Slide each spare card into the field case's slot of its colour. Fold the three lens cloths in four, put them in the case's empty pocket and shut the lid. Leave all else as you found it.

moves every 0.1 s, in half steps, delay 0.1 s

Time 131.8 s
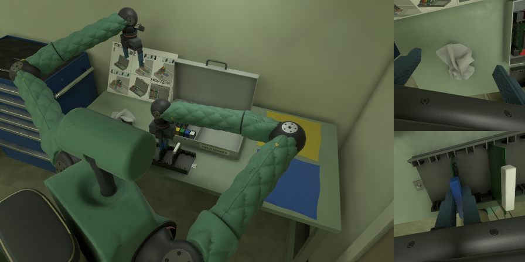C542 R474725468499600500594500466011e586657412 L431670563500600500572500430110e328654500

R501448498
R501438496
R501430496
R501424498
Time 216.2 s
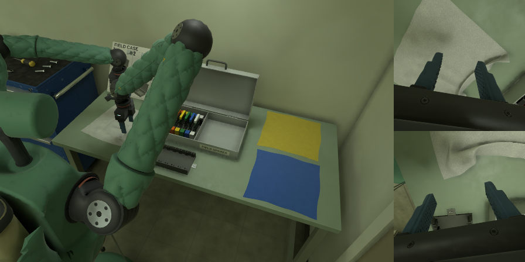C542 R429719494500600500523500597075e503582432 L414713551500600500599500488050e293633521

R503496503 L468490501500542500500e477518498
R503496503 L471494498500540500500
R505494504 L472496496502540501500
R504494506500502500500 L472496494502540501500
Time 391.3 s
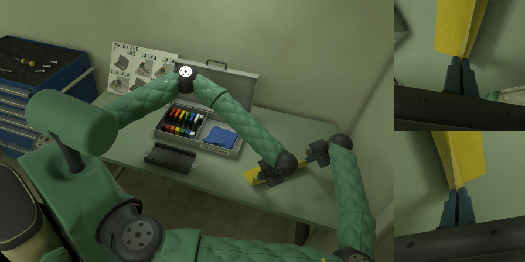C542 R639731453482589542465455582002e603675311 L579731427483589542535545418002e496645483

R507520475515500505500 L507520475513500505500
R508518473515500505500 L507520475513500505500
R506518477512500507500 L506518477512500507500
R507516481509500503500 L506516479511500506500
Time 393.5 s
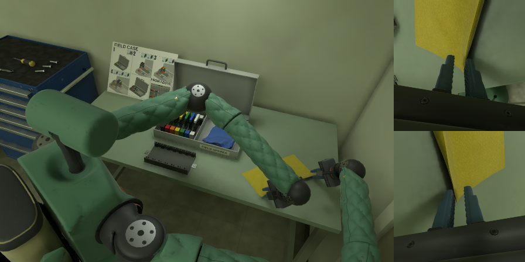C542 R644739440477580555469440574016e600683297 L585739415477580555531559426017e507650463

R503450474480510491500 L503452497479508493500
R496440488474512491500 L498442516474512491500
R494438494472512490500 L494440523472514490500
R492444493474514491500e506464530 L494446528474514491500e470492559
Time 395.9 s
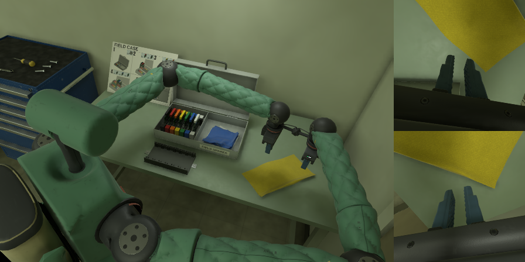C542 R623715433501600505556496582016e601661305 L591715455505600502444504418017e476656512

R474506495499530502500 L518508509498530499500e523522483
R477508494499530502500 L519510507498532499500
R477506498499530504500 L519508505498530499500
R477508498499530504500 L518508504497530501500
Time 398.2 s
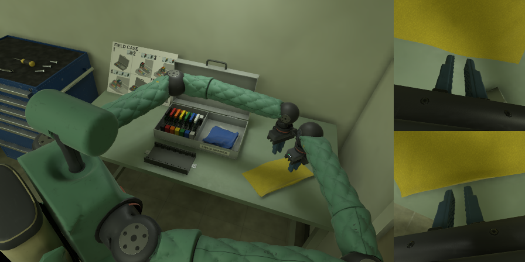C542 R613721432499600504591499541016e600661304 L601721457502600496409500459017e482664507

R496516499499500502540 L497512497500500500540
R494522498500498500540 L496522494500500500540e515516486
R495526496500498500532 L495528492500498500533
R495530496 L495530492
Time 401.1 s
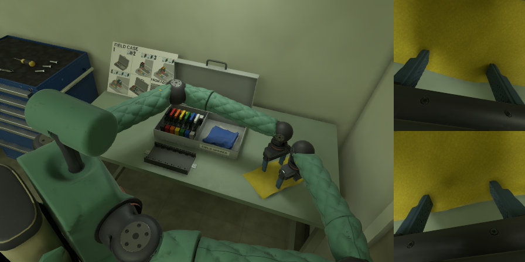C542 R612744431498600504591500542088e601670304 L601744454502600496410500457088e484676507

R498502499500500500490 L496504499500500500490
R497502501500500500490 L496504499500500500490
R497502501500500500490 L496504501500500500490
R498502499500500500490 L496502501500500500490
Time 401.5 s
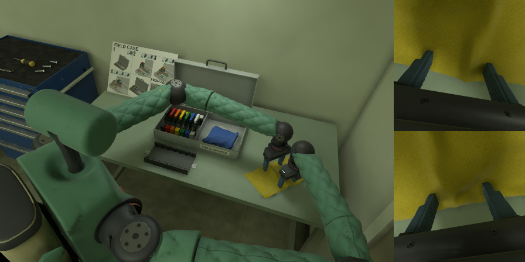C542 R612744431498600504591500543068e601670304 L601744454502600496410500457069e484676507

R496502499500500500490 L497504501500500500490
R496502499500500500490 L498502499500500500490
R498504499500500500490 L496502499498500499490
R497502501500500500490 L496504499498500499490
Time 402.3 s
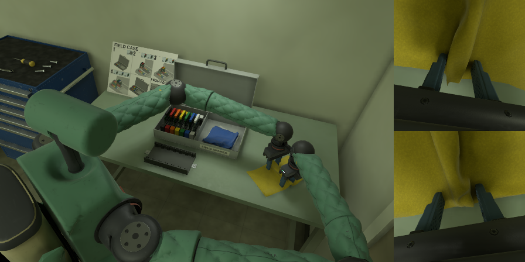C542 R612744431498600504591500543049e601670305 L601744455502600496410500457031e484676507

R496502499500500500490 L496504499500500500490
R498502499500500500490 L496504499500500500490
R498504499500500500490 L498502499500500500490
R498504499500500500490 L497502501500500500490
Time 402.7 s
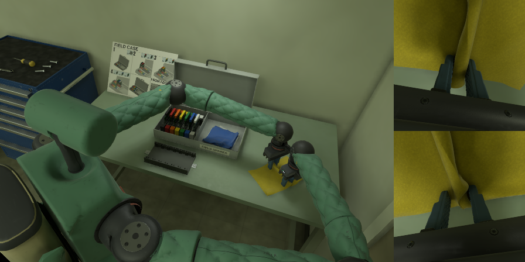C542 R612744431498600504590500543024e601670304 L601744454502600496410500457013e484676507

R496502499500500500490 L497504501500500500494
R496502499500500500490 L496504501500500500494
R498504499500500500493 L496504499500500500494
R498502499500500500494
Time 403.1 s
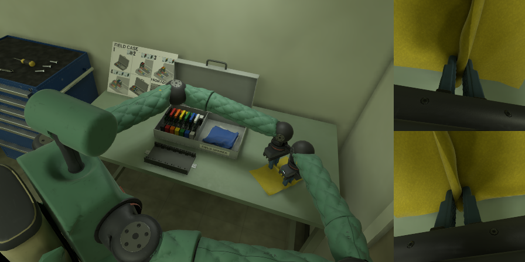C542 R612744431498600504590500543010e601671304 L601744454502600496410500457011e484676507

R498504499500500500495
hold
L496502501
R498502499
R498502499500502500490 L497504501
R498504499
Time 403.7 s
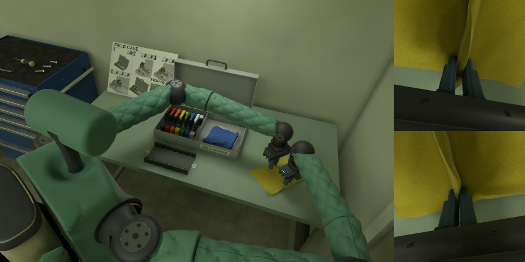C542 R612744431498600504590500543004e601671304 L601744454502600496410500457011e484676507

hold
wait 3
R496494499500498500500 L496494501
R496484499 L496484501
R498470499 L498472499
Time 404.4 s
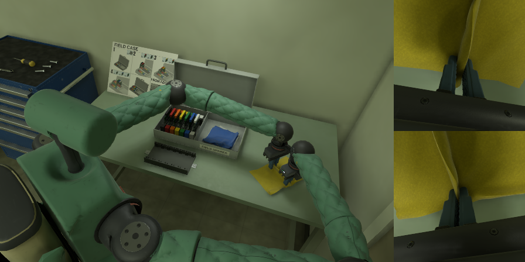C542 R612744431498600504591500542003e601671304 L601744454502600496410500457011e484676507

R496460499 L496460499
R496454499 L494454498
R496452499 L496452501
R497452501 L497452501e508484488
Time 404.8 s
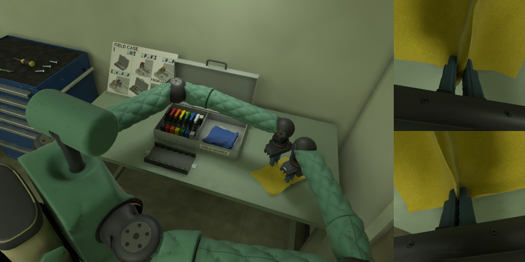C542 R612738431498600504590500543003e601669303 L601738454502600496410500457011e483673507

R498454499 L497454501
R498454499 L498454499
R498450499e500482511 L498452499
R496452501 L498452499
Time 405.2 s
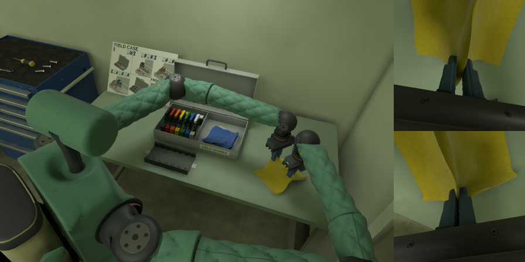C542 R612729431498600504590500543003e601666303 L601729454502600496410500457011e483668507

R496450501 L496450501
R496452499 L496452501
R498454499 L496454501e508488488
R497454501 L498454499e509486486
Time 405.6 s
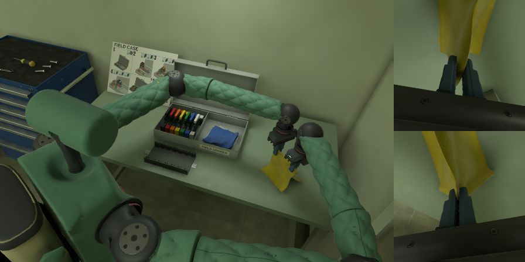C542 R612719431498600504590500543003e600662303 L601719455502600496410500457011e483664507

R497452501 L498452499e510482484
R496452499 L496452499
R496452499 L496454499
R497454501 L498456499
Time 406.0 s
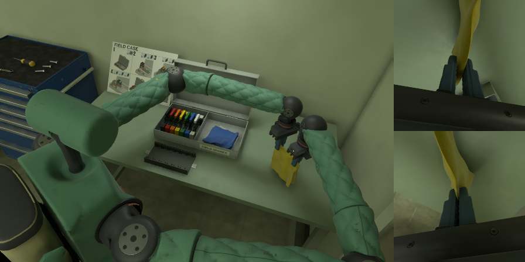C542 R612711431498600504590500543003e600660303 L601711454502600496410500457011e482658506

R497462501 L497464501
R496472501 L497470501
R496478499 L496476501
R498486499 L496486499
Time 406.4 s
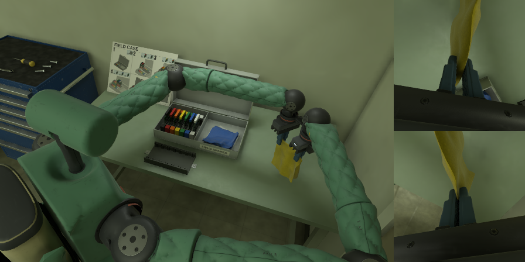C542 R612703431498600504590500543003e600657304 L601703455502600496410500457011e482655505

hold
hold
R496496501
hold
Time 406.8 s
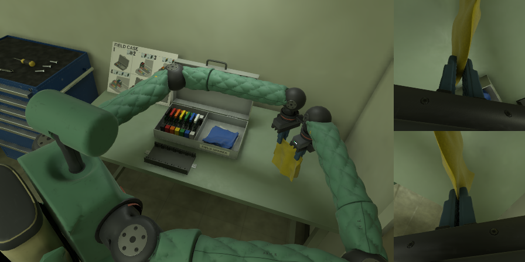C542 R612702431498600504590500543003e600657304 L601702454502600496410500457011e482655505

hold
hold
hold
hold
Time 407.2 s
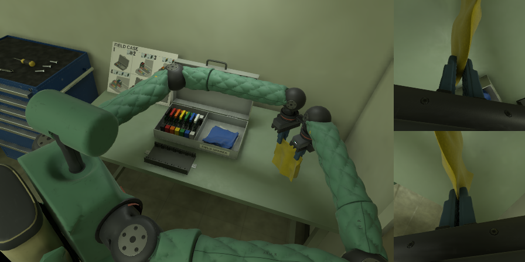C542 R612702431498600504590500543003e600657304 L601702454502600496410500457011e482655505

hold
hold
hold
R491494507501496498500 L487494506499496497500
R483492517501492496500 L476492515499494496500e489498513
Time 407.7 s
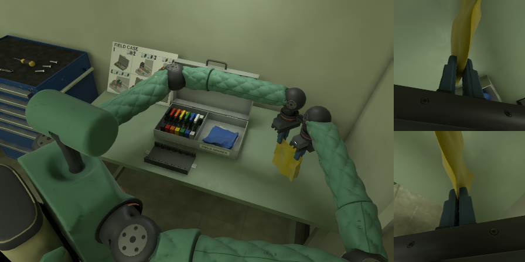C542 R612702431498600504590500543003e600657304 L601702454502600496410500457011e482655505

R473488528501488496500 L465488526501490496500e479498522
R469486533501486496500 L458486527501486496500e476498525
R466486537501484496500 L453488530501484496500
R464486540501484496500 L452486532503484497500
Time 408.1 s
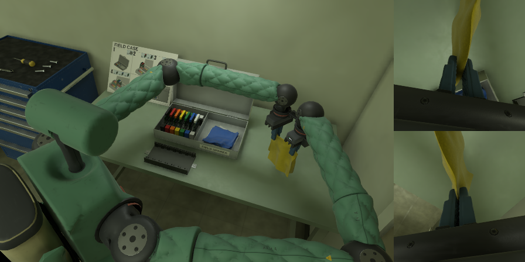C542 R607700437500600505586498550003e600655308 L594700459505600497414503450011e476652511

R464486542503482497500 L450484533503482497500
R464484542503482497500e503492544 L450484533503482497500
R462484541504482495500e503490546 L450486533501482496500e462496529
R461484543504482495500e503492552 L449486535503482497500
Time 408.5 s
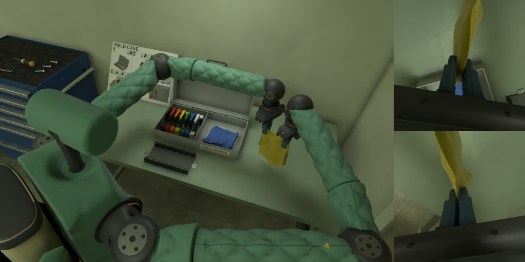C542 R600698446502600506579495561003e601653315 L585698466508600500421506440011e467651519

R460486545504482495500e503496552 L449486535503484497500
R462490546503484497500 L450488533503484497500
R460490547504484495500 L451490536504484495500
R462490546506484496500 L452490538504484495500
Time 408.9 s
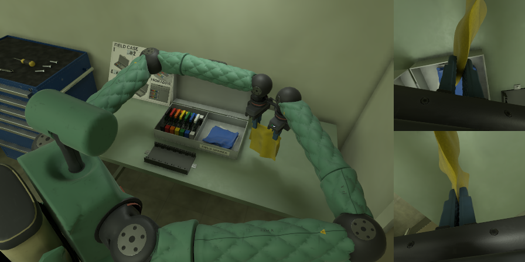C542 R593696455504600509571491570003e601651323 L575696473511599503429510431011e456648526

R460492547506484496500 L450492537505486498500e460498524
R460492545506486496500 L451492536505486498500e460496522
R460492547506486496500 L453492536506486496500e460498522
R462492548506486496500 L454494539506486496500e460504522
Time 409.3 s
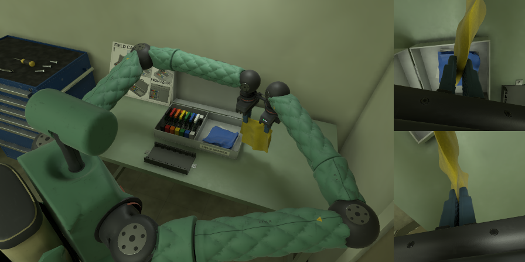C542 R585695465506599513563486576003e601650332 L566695481513599508437514424011e446646531

R461494550506486496500 L454496539506486496500e461504520
R462496548506486496500 L454496539506486496500e462504518
R462496548508486495500 L454496539506486496500e460502517
R462496548508488495500 L454496539506488496500
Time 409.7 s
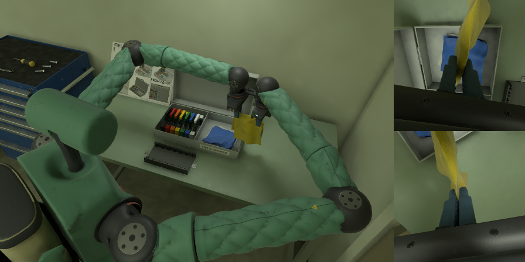C542 R578694475507598518554481582003e600648341 L557694489515598514445520419011e436644536

R462498548508488496500 L456496539508488496500
R461498550508488496500 L456496539508488496500
R461500550508486496500e492504557 L457498538508488496500
R461498550508486496500 L455500541508488496500
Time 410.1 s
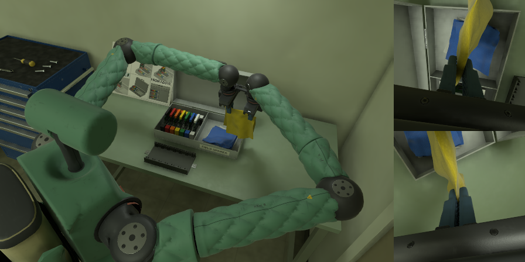C542 R571694485508597524547475585003e599649349 L548694498517597520453526415011e426644540

R461498550508488496500 L458500540508488496500
R463502548508488495500 L458502540508488496500e464506511
R465504549508488495500 L460504541508488496500e467506509
R467506550510488497500 L462506541508488496500e467508509
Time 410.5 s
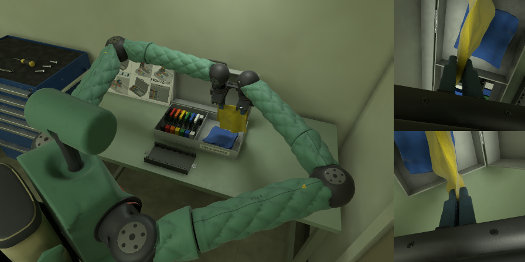C542 R564695496509595530538469587003e598648358 L540695506517595527461531413010e417643543

R472510549510490497500 L469512540510490497500
R477518547510492495500 L475518540510492497500
R488526540512496496500 L487526536510496497500
R497530531511498498500 L496530530510498497500
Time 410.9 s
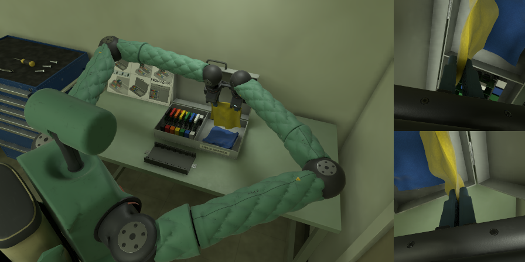C542 R558699506509593536531463587003e596651366 L534698515518593533468537413010e409644545

R501526522509500499500e499522521 L501526520510500497500
R502516513505500498500 L502516513
R501506504 L500506506503500499500
hold
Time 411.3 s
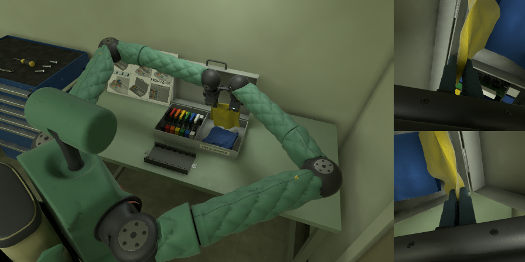C542 R559704511510591541531458585003e596653369 L535704520519591538469542415010e407646546

hold
hold
hold
hold
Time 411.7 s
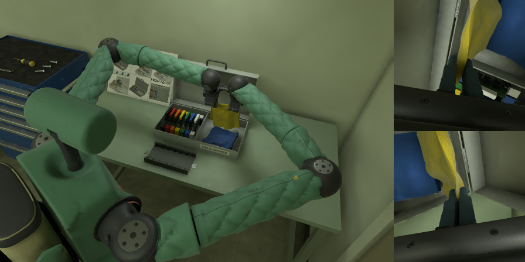C542 R559704511510591541530458585003e596654369 L535704520519590538469542415010e407647546

R501496496 L501498496
L502498494
hold
R499498497
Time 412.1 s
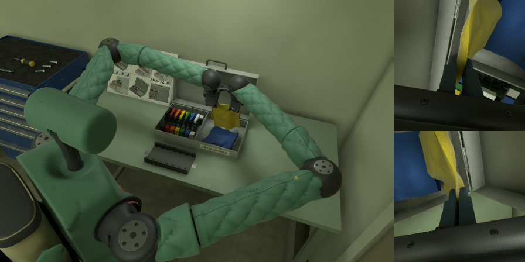C542 R559704511510591541531458585003e596654369 L535704519519590538469542415010e408647546

hold
hold
hold
hold
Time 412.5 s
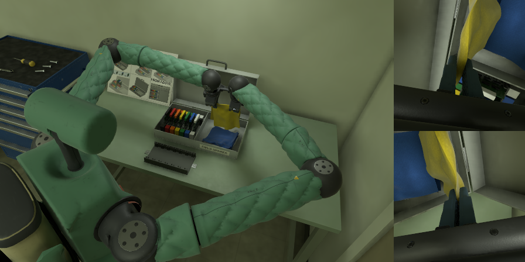C542 R559704511510591541531458585003e596654369 L535704519519590538469542415010e408647546

hold
hold
R501502503 L499500502
R502506507502500501500 L502506507
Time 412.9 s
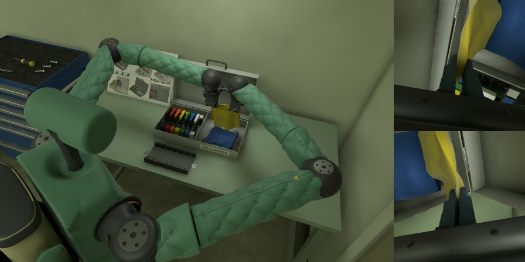C542 R559704511510591541531458585003e596654369 L535704519519590538469542415010e408647546

R502512511 L502512511
R503514514 L503516516
R505516517 L504516518
R505516521503500499500 L505514521502500501500
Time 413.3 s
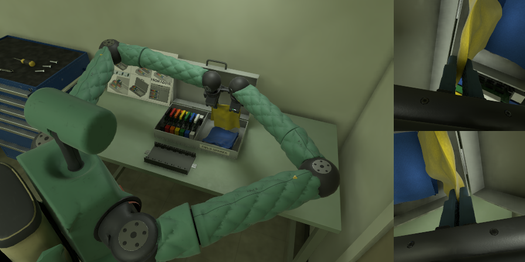C542 R560707514510590541531458585003e596655371 L536707522519590538469542415010e408649546

R506514524 L506510524503500499500
R508510526503500499500 L508510524503500499500
R508506526504500499500 L509510527504500499500e511510500
R508508524505500498500 L506508524504500499500
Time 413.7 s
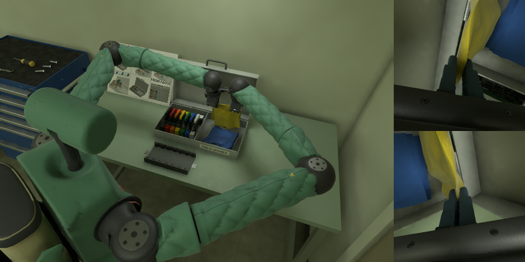C542 R562711519511590543531456585003e595658375 L538710528519590539469544415010e407651547

R503512510505500498500 L503508510505500498500
R498514495505500498500 L498514495505500498500
R493512483507500498500e505512491 L493516483507500498500
R492512476507500498500 L492512476505500498500
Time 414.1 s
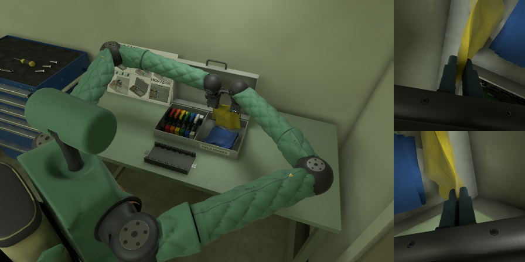C542 R562714521512588546530453583003e595660376 L538714530520588543470547417010e408651547

R493510472505500498500 L491510471505500498500
R491514471504500499500 L491512471505500498500
R491512473504500499500 L492512474504500499500
R491514473505500498500 L492512476504500499500
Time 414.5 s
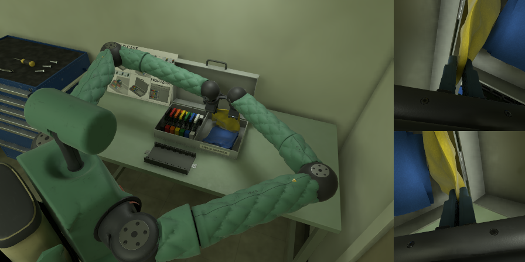C542 R560717516513586549530449581003e597661371 L536717525522586546471551419010e408652547

R490514475505500498500 L491514473505500498500
R490514475505500498500 L489514473507500498500
R490512475505500498500 L490514475507500498500
R491514473505500498500 L490514475505500498500e518506496
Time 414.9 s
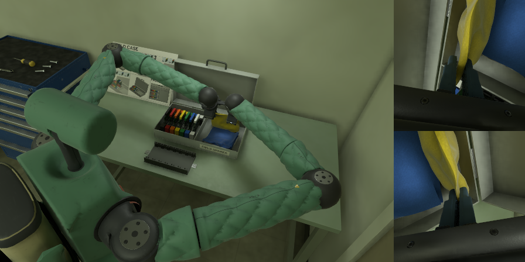C542 R559720511514584552529446579003e599663366 L534720520523584549471554421010e409653547

R492514476505498498500 L492514476505500498500
R492516476505498498500 L492514474504500499500
R492514476505500498500e505516485 L492514476504500499500
R490516475504500499500e505518485 L490516475504500499500
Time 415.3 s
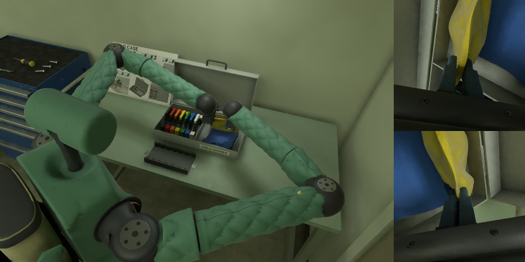C542 R557724506515582555527443577003e600666362 L533723515523582552472557423010e411653546

R489516477504500499500e505516487 L490518475505500498500
R491518478504500499500 L491518478
R492520476 L491518478503500499500
R492518476503500497500 L491518478503500499500
